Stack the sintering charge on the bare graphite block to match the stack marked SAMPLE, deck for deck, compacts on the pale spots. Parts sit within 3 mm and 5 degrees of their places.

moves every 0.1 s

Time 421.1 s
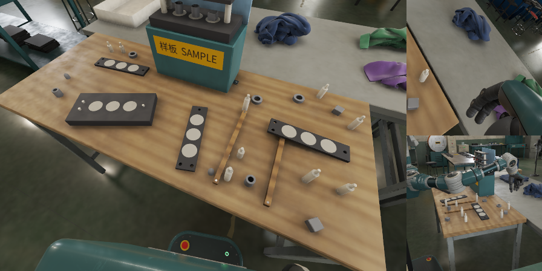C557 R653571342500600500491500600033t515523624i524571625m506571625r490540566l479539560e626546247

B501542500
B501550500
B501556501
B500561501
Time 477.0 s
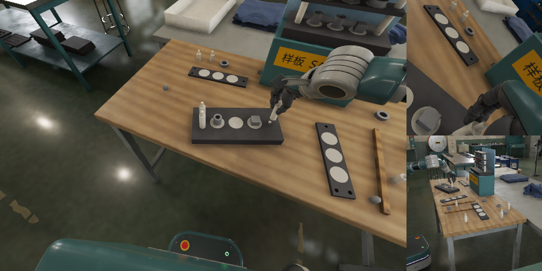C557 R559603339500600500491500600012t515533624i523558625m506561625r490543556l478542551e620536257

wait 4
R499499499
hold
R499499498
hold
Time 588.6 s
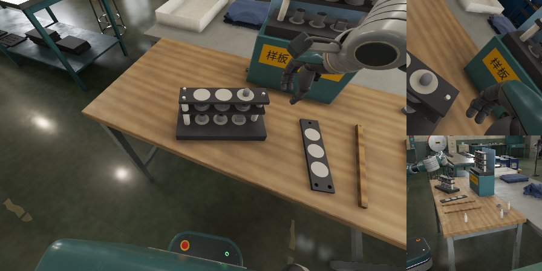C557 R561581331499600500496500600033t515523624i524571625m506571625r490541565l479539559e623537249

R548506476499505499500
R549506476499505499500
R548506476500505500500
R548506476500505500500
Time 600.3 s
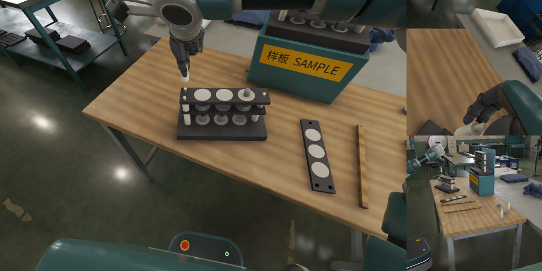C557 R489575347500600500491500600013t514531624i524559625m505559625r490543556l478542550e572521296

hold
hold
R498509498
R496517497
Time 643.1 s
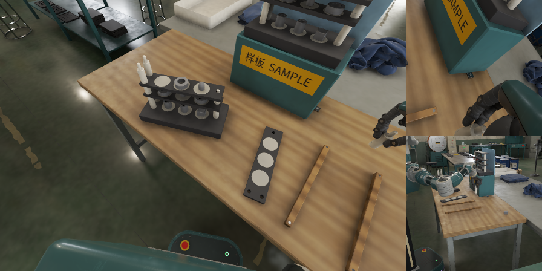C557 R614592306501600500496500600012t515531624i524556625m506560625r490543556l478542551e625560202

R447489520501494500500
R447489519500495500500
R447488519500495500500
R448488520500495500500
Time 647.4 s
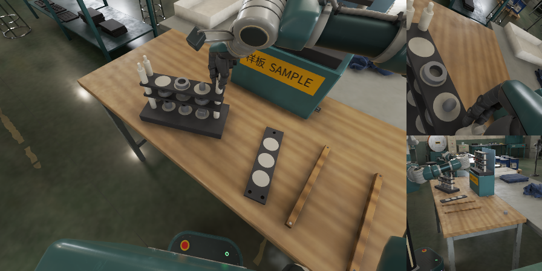C557 R513583346499600499466501594012t515531624i524556625m506560625r490543556l478542551e598538288

R499502499t500499500i500501500
Rt500498500i500502500m500502500
R499499499t500498500i500503500m500503500
R499497499t500494500i500508500m500506500r500499501l500499501
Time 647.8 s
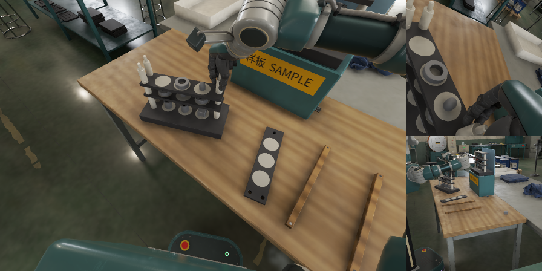C557 R513584345500600498466501594018t515528624i524559626m506563625r490543556l478542551e598538288

R499488499t500490500i500515499m500511500r500499502l500500503
R500479499t500489500i500516500m500511500r500498506l500499504
R505466498500500500500t500494500r500499504l501498506e502484493
R514461495499501500500e508483487
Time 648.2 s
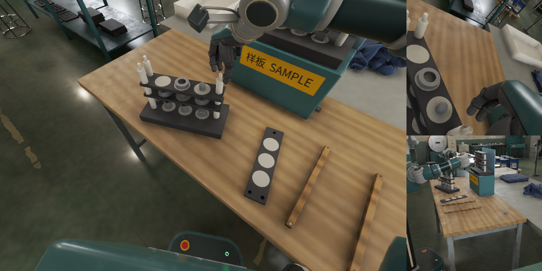C557 R515574345499600498467501594043t514518624i524575626m506575625r490541561l478540556e598534286

R530471490500503500500r500500502l500500502e520492478
R545490486500506500500l500500502e531503469
R553504484500509500500r500500502
R554510483500511499500r500500502l501499502
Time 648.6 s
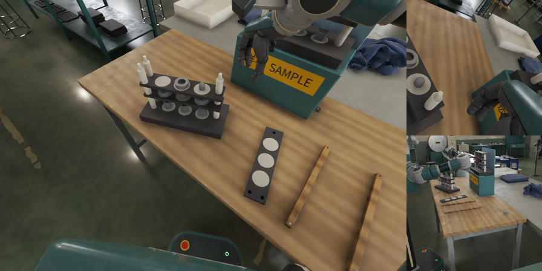C557 R531570341499600499474501597043t514518624i524576626m506575625r490541563l478540559e609534274

R552513483500513499500r500500502
R551513483500515500500r500500502
R552513484499515499500r500500502e524512459
R553513484499515499500
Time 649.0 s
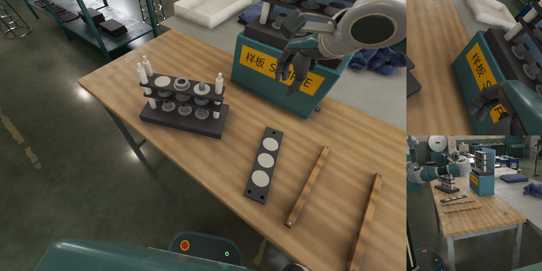C557 R556576334499600499497501600043t514518624i524576626m506575625r490541566l479539560e620540258

R552513484500515499500
R552514483500516499500
R552513483500515499500
R552513484500515499500
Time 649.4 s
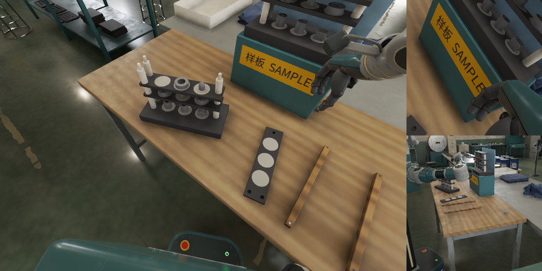C557 R579581327499600499519501598043t514518624i524576626m506575625r490541566l479539560e627547241

R553513484500515499500
R553513484500515499500
R553512483500515499500
R552512484500515499500
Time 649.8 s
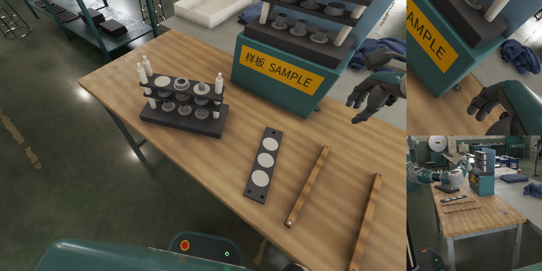C557 R602587321499600499540501592043t514518624i524576626m506575625r490541566l479539560e629553226

R552513484500515500500
R552513484500516499500
R552513484500516499500
R552512484500515499500
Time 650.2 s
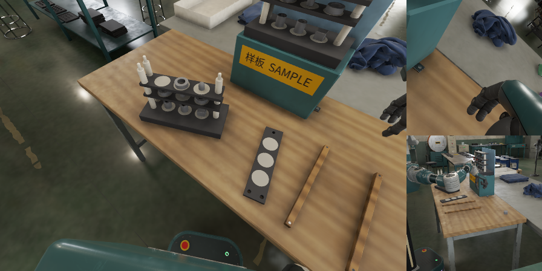C557 R624593315499600500559501580043t514518624i524576626m506575625r490541566l479539560e628556215

R553512484500515499500
R553513483500515499500
R553513484500515499500
R552513484500515499500
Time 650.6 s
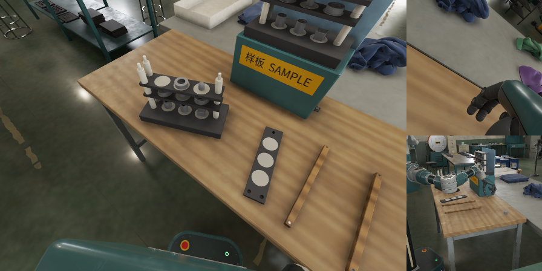C557 R647599309499600499575501566043t514518624i524576626m506575625r490541566l479539560e627557209

R552512484500516499500
R553512484500515499500
R553512484500513499500
R552513484500511499500
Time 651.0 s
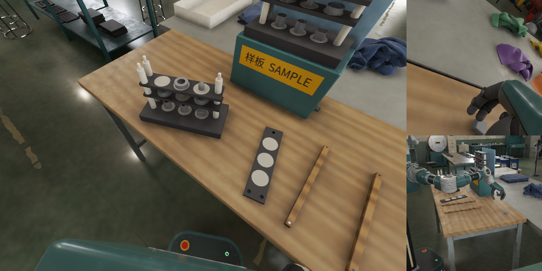C557 R670604303499600499587501549043t514518624i524576626m506575625r490541566l479539560e627557208

R550515485500509499500
R546517486500506499500
R533518489
R519516493
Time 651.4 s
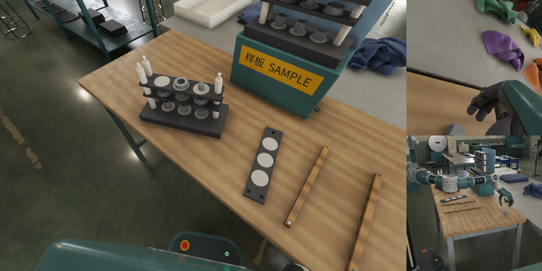C557 R687612298499600499590501543043t514518624i524576626m506575625r490541566l479539560e627557211

R507510497
hold
hold
hold
hold
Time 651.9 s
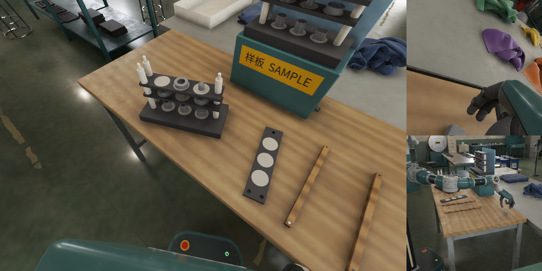C557 R688614298500600499590501543043t514518624i524576626m506575625r490541566l479539560e628557212

hold
hold
R499498499
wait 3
R497511499
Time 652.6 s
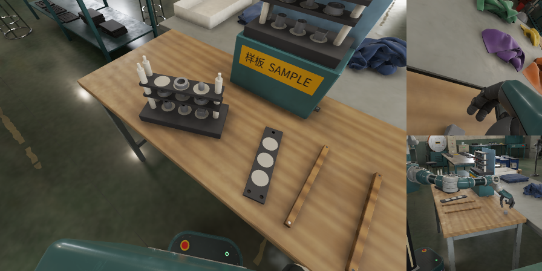C557 R689613297500600499590501543043t514518624i524576626m506575625r490541566l479539560e628557212

R496523499501501500500
R496526499
R498521500
R498512500
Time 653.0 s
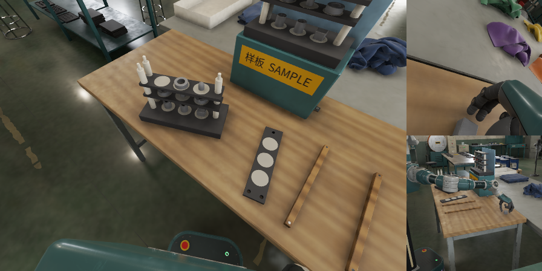C557 R688623298500600500591500542043t514518624i524576626m506575625r490541566l479539560e628558213

R498504499
hold
hold
Rt501502500i500496500m501498500
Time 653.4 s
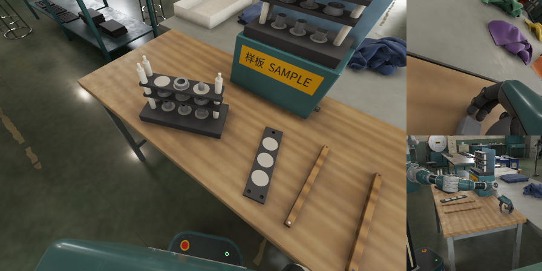C557 R688624297500600500591500542043t514518624i524576626m506575625r490541566l479539560e628558213

Rt501505500i500494500m501495500
Ri500494500
Rt500504500i500494500m500495500
Rt500503500i500494500m500495500
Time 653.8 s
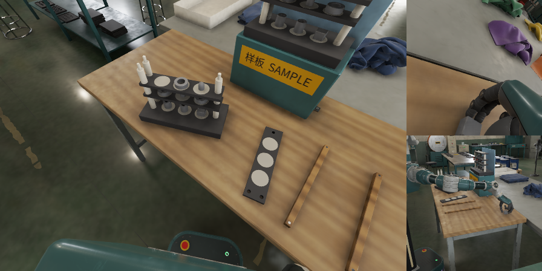C557 R688624298500600500591500542032t515522624i524569626m507570625r490541566l479539560e628558213

Rt500503500i500494500m500495500
Rt500504500i499499500m500495500
Rt500504500m500495500
Ri499496499m499498499
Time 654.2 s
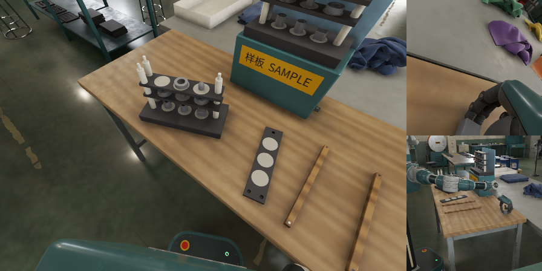C557 R688624298500600500591500542026t515524624i524565626m507566626r490541566l479539560e628558213

Rt501511497i499491498m499495497r500500498l500500498
Rt501519495i499488497m499491496r500500497l501500497
Rt502521493m500491496r500500497
R498497499t502522494i499488497m500490497r500500497l501501497
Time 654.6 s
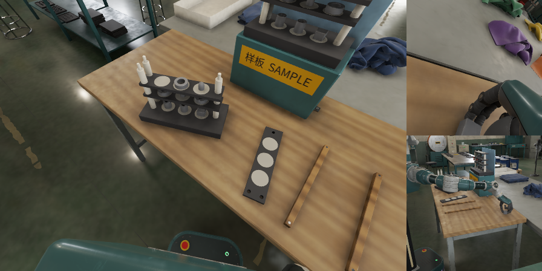C557 R688624298500600500591500542023t515526624i524563626m506564625r490540563l479539557e628558213

R497489500r500500497
R493479501i498488496m499490496r500500497l500500498
R479471503500499499500r500500497l500500498
R465469505
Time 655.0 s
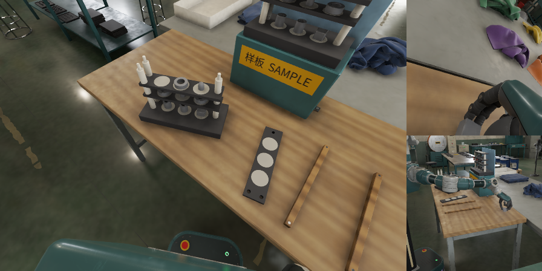C557 R686619298500600500591500542023t515526624i524563626m506564625r490540560l479540555e627557210

R453471508500498500500r500501497l500501498
R448476509500497500500
R445481510500495500500
R444484510500495501500r499501499l500501498
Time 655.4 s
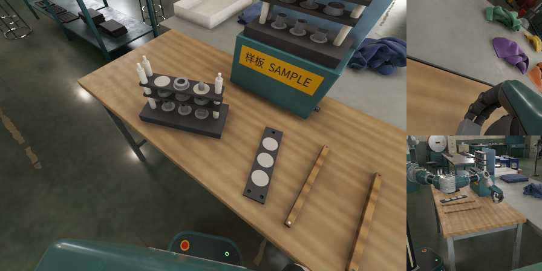C557 R664607302501600500589499547023t515526624i524563626m506564625r490541557l479541552e627557206

R443485510500494501500
R443485510500494501500
R443486510500493500500r500501499
R443486510500493500500
